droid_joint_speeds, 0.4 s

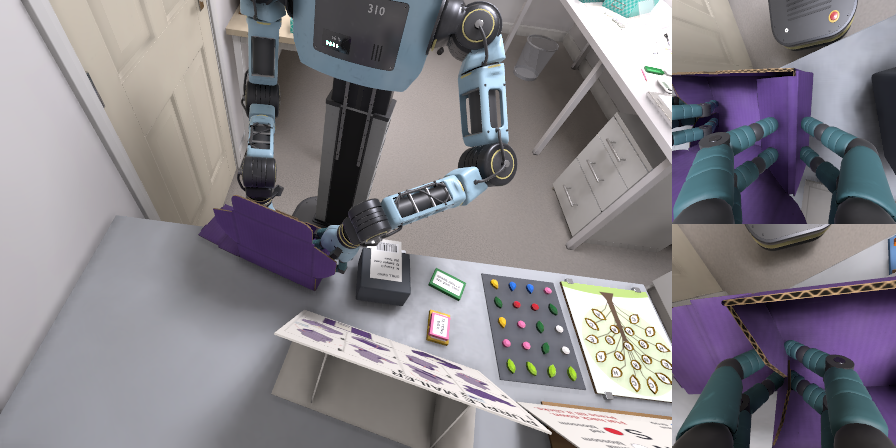R joints 8 1 -25 94 -1 -95 -54, 442 -105 802, 13 -3 -99, 20 98 0, 0, tips 18 -6 129, 19 7 130, -19 8 129, -19 -5 129. L joints 39 32 -57 89 67 -76 -54, 455 77 849, -5 -38 -92, 12 92 -38, 22, tips 19 24 129, 19 -14 127, -19 -14 127, -19 25 129. Torso joints 768. Base. Camera 880 176 1582, -58 -11 -81, -32 94 10

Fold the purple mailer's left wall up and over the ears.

[0.00, 0.00, -0.01, 0.00, -0.01, 0.00, 0.00, 1.00, 0.000, 0.000, 0.000, 0.000, 0.000, 0.000, 0.000, 0.000, 0.000, 0.000, 0.000, 0.000, 0.09, -0.16, -0.22, -0.13, -0.34, -0.11, 0.18, 0.56, 0.000, 0.023, 0.006, 0.000, -0.050, 0.013, 0.000, -0.051, 0.013, 0.000, 0.059, 0.014, 0.000, 0.000, 0.000, 0.000]
